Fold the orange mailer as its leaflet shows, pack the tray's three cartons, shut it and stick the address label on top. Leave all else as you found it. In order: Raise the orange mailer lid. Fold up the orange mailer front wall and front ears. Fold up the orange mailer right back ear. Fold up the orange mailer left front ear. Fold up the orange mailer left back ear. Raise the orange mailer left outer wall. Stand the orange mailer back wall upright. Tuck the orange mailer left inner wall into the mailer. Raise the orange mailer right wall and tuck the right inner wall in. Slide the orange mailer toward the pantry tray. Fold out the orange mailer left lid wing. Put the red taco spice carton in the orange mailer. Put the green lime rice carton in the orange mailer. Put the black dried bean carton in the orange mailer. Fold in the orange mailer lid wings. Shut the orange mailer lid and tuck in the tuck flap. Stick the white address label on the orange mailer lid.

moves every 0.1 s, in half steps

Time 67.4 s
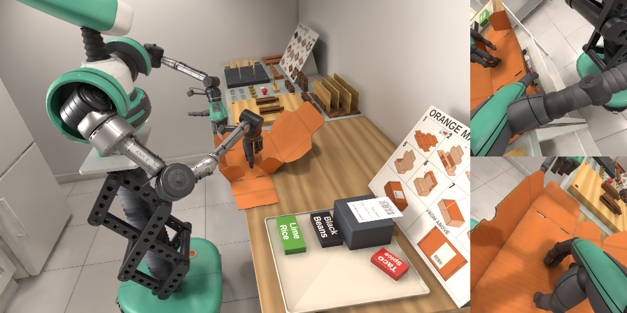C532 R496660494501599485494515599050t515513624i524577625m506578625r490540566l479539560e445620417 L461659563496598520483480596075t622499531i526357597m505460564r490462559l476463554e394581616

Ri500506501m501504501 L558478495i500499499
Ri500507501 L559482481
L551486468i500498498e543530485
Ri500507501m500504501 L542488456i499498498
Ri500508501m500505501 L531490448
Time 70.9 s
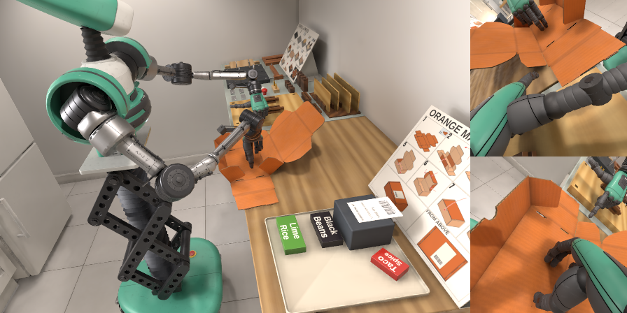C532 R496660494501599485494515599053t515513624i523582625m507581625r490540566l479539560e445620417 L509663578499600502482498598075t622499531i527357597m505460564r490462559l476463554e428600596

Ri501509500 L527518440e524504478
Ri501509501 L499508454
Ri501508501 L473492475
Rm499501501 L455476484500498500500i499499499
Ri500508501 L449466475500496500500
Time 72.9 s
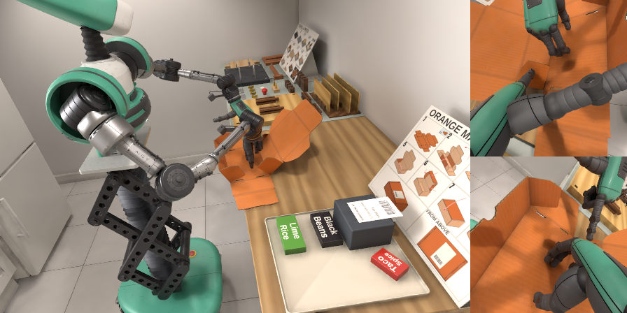C532 R496660494501599485494515599052t515513624i524581625m506580625r490540566l479539560e445620417 L489653543487598512428482567079t622499531i526349587m505460564r490462559l476463554e413597606

L500504473504478505500i509502502e518508489
Rm501500500 L500506480504482505500i506504505
L500504483503486502500i501507509
L502502491502490501500i493510513
Ri501507501 Li487510512
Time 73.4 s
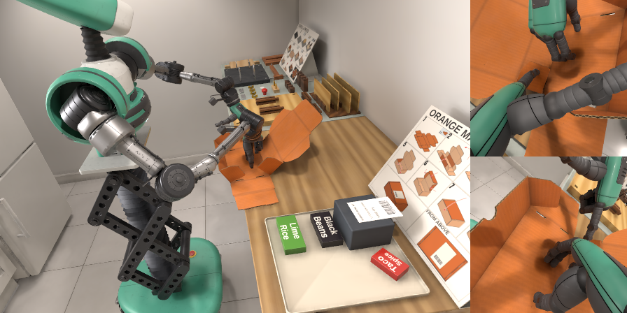C532 R496660494501599485494515599053t515513624i524581625m506580625r490540566l479539560e445620417 L488654538483598512419479555077t622499531i533354593m505460564r490462559l476463554e416599604

L503502500i487511511
Li488507505
Li494499498
Li502489489
Li512488489
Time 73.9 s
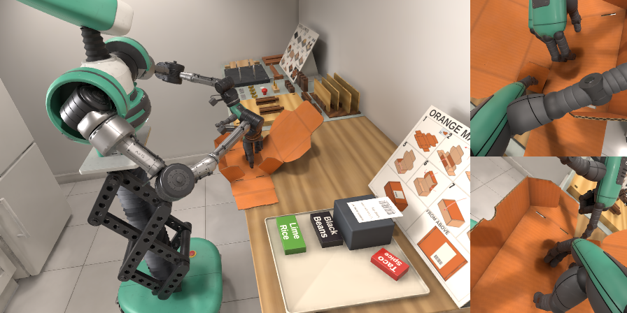C532 R496660494501599485494515599052t515513624i524581625m507580625r490540566l479539560e445620417 L488654538482598512419479554073t622499531i517363602m505460564r490462559l476463554e416599604

L503502502i513489488
Ri501506500 Li513492489
Li512497494
Li508497494
Li500498497
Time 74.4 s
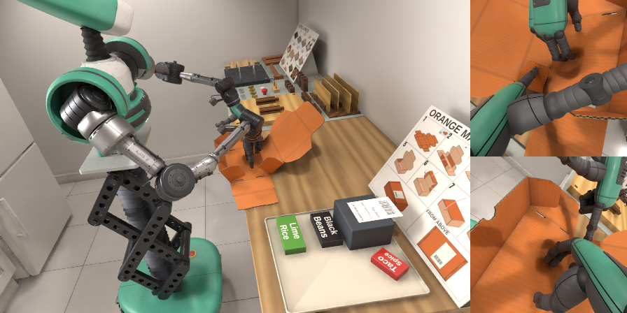C532 R496660494501599485494515599052t515513624i524581625m507580625r490540566l479539560e445620417 L488654538482598512419479554078t622499531i536351589m505460564r490462559l476463554e416599604

Ri500506501 Li489499500
L503502500i487502505e495522489
Rm499501500 Li487506509e488544479
Li487508510e483556473
Ri501506501 L503500500i492509510e484556468
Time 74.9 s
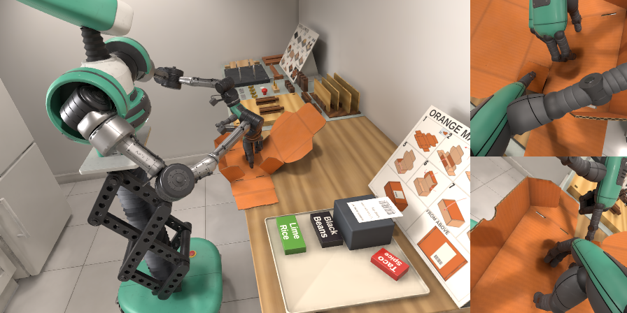C532 R496660494501599485494515599052t515513624i523581625m506580625r490540566l479539560e445620417 L488654538482598512419479554077t622499531i521355595m505460564r490462559l476463554e414606600

Li499507508e483558463
Rm501500500 Li510504504e483558455
L501502498502502501500i512500499e484558451
Li512496495e483554448
L490502500502506501500i513494491e481536469
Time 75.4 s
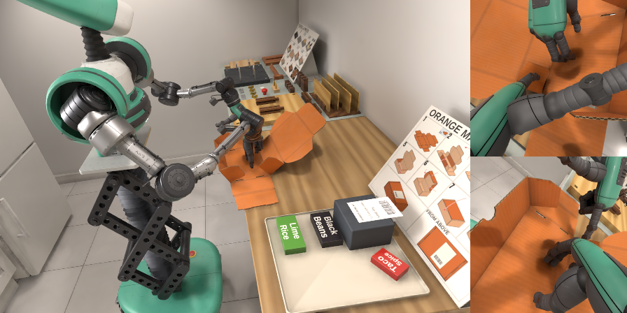C532 R496660494501599485494515599053t515513624i524580625m507581625r490540566l479539560e445620417 L488654538482598512419479554074t622499531i528360600m505460564r490462559l476463554e409621590

L478500503500514500500i510491488e477512498
L458500506498524499500i503492490
L448498509498532499500i491496496
L457502525497536498500i487502505
L478504543494536495500
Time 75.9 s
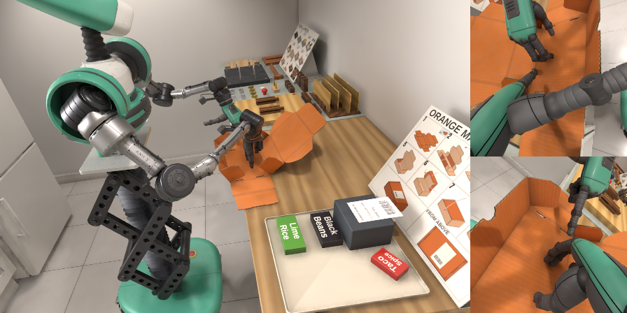C532 R496660494501599485494515599053t515513624i524580625m507581625r490540566l479539560e445620417 L479654541487598514432481571078t622499531i529352592m505460564r490462559l476463554e400620594

L496506556491536496500i497502502
L505508564489534495500i501502502
L490512565486524492500i502503503
Ri500506501 L467516562483510490500e424474526
L442518549481494486500e393478514
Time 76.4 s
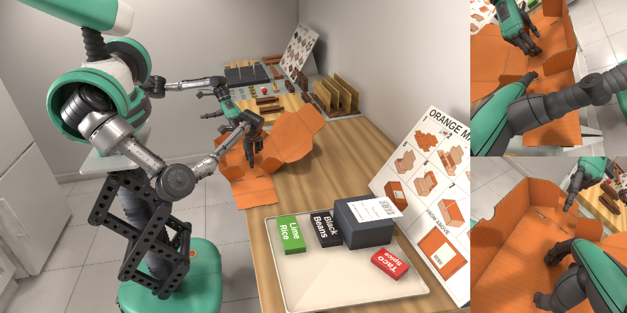C532 R496660494501599486494514599052t515513624i524580625m507581625r490540566l479539560e445620417 L476656556496600506450493586076t622499531i527356596m505460564r490462559l476463554e389612602

L428520534479482485500e371490490
L424524519481476486500e365500468
L428528510482472487500
L438532497482472487500
L445536487483472485500
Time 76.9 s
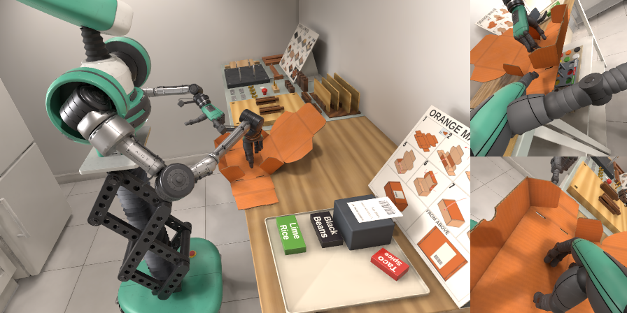C532 R496660494501599486494515599052t515513624i523580626m507581625r490540566l479539560e445620417 L458662560511599489434515574076t622499531i527357597m505460564r490462559l476463554e357612594

L450538481485472484500
L449538478484472481500
Ri501507500 L452542477484472481500
L457548478486472482500
L477566478486474482500
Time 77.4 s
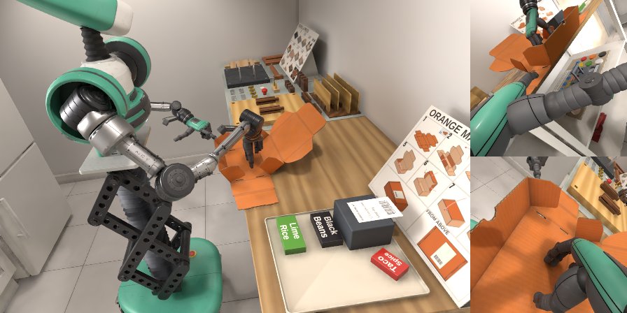C532 R496660494501599485494515599053t515513624i524580625m507581625r490540566l479539560e445620417 L446672555530593481423536552076t622499531i527357597m505459564r490462559l476463554e336611571

L498586479487478481500
Ri501506500 L529572484491484486500
L552540493496492492500
L560512502
L551502505
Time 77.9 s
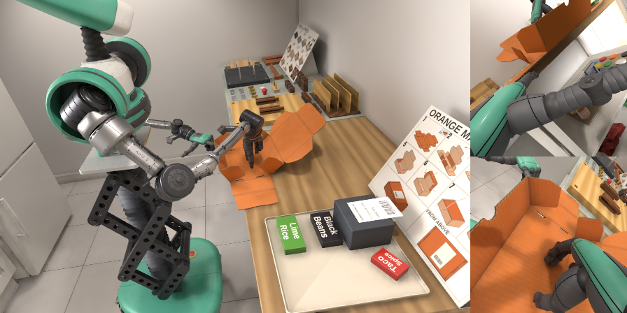C532 R496660494501599485494515599053t515513624i524581625m507580625r490540566l479539560e445620417 L453686552542588479421547540076t622499531i527357597m505460564r490462559l476463554e341621560

L532486506500502500500
L514470508500504500500
Rm499500501 L506456509500510503500
L507450508502516504500i500499499
Ri501505501 L511448505504520505500
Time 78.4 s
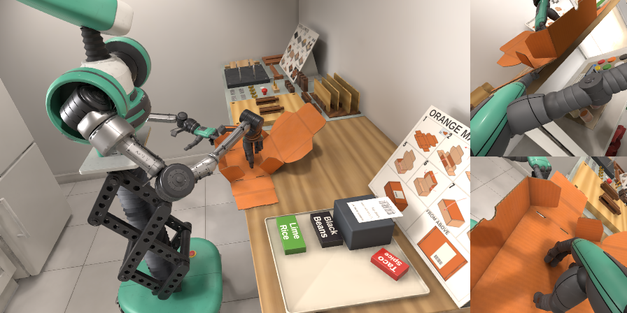C532 R496660494501599485494515599053t515513624i524581625m506580625r490540566l479539560e445620417 L458678553540589477424546545075t622499531i527358598m505460564r490462559l476463554e343621568

L513450499504522505500i499498498
L512454494506520509500i499497497
Ri501506501 L510458490507516510500i499496496
L509462487508514513500i500494493
L512466484509516512500i502494491
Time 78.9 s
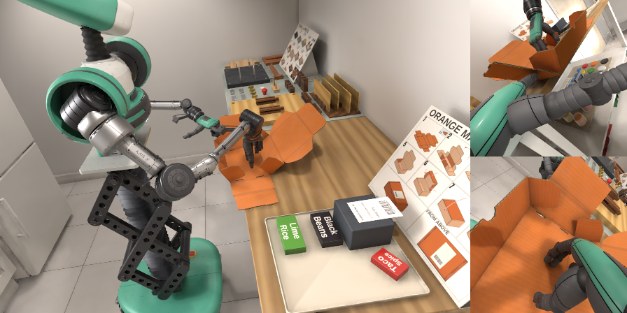C532 R496660494501599485494515599052t515513624i524580625m506580625r490540566l479539560e445620417 L459667552528593477429537560075t622499531i525357598m505460564r490462559l476463554e349617581

Ri501506501m500501500 L511470481511516513500i503496494
L513472479511516513500i505496494
Rm500502500 L511476478511514513500i506496494
L511480478513514512500i507496494
Rm500501500 L510484480512512511500i506496494
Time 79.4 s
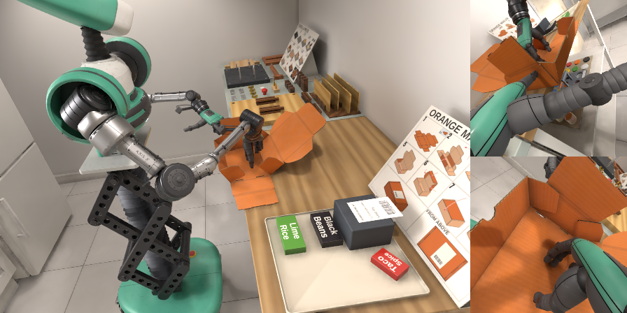C532 R496660494501599485494515599052t515513624i524580625m506580625r490540566l479539560e445620417 L461661548516597483433524570077t622499531i528354594m505460564r490462559l476463554e359616591

L509488484510510510500i505496494
L507492488508508509500i503496494
Ri500507501 L505494489508506506500i501496494
L504496491i499496494
Rm500499500 Li497497495
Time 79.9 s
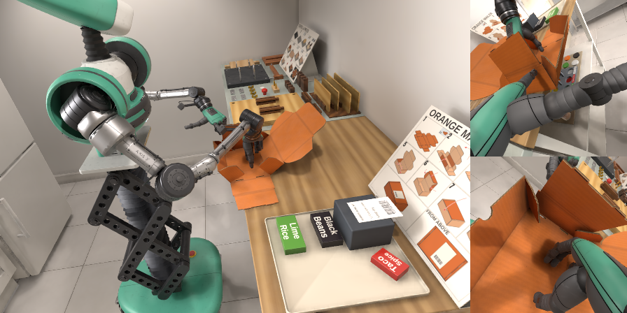C532 R496660494501599485494515599052t515513624i524580626m506581625r490540566l479539560e445620417 L462659545508599490436513576078t622499531i529352591m505460564r490462559l476463554e366616594

Rm500499500 Li496498496
Li497500500
Ri501507500 Li499506508
Li502511513
Li506511513
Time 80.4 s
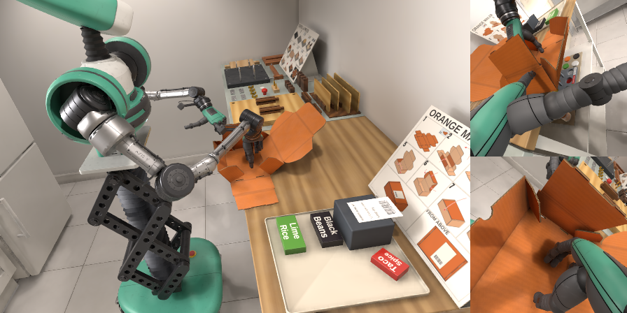C532 R496660494501599485494515599052t515513624i524580626m506580625r490540566l479539560e445620417 L462658544509599490437513576076t622499531i523355595m505460564r490462559l476463554e366616594

Li509512512
Li510508508
L502500501i509502501
L505494504503506502500i506493492
L511484508503512502500i501489488
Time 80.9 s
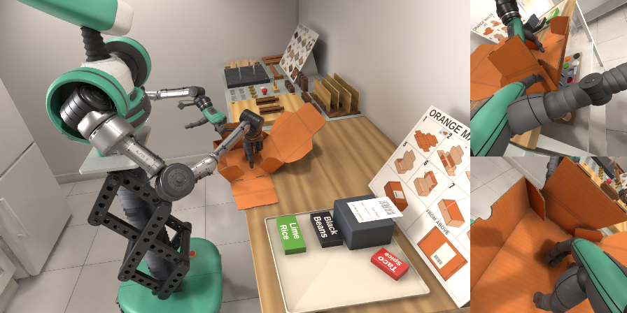C532 R496660494501599485494515599052t515513624i524580625m506580625r490540566l479539560e445620417 L463658545508599490437513577071t622499531i532365605m505460564r490462559l476463554e366616595

L518472513505516504500i495488487
L524462518505520504500i489489486
L527454525506522505500i489490486
L531446532508522506500i491495492
L530444540511522505500i498501501
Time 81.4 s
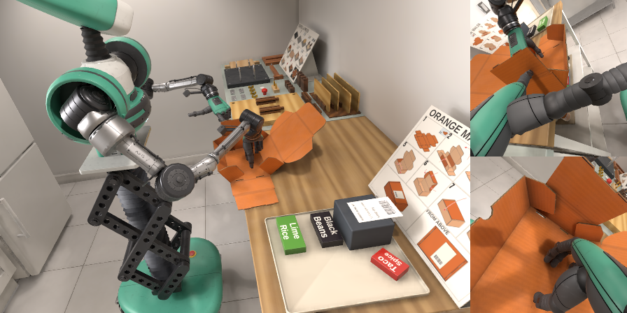C532 R496660494501599485494515599052t515513624i524581625m506580625r490540566l479539560e445620417 L468648550503600495450506587079t622499531i520349586m505460564r490462559l476463554e379612602

L529442541512520507500i506508511
L529440538512518507500i511507510
L528438533512516507500i511506508
L525438523512514507500i511506506
R498514496 L523442517512512507500i503502502
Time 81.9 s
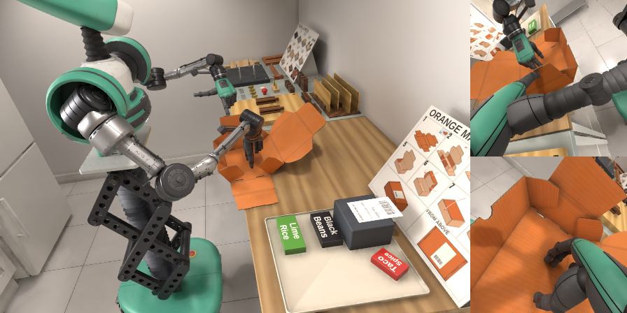C532 R496660494501599485494515599052t515513624i524580625m506580625r490540566l479539560e445620417 L474632559498600505464494593074t622499531i531359600m505460564r490462559l476463554e394604607

R498496496 L520452510509508504500i497498498
R498468496 L515466506506506502500i494496496
R500430497 L508480503i495497497
R500400497i500496500 L500492503502500501500
R499394494500506503500i499494499
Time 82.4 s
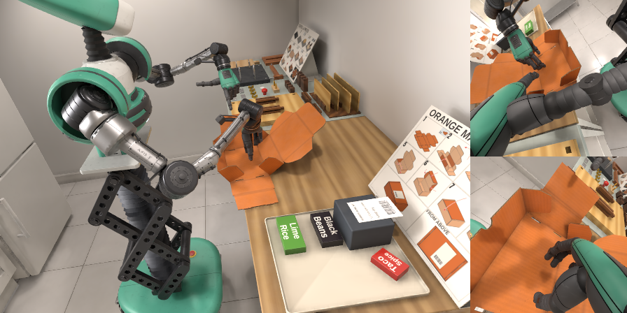C532 R496651493501599483494517598055t515513624i524587626m506580625r490540566l479539560e448617417 L477624561497599511469489594075t622499531i527357597m505460564r490462559l476463554e401602607

R499404487507512508500
R504440478511518513500i500497500
R506476472514524518500
R505500469515528521500
R504504468517530520500
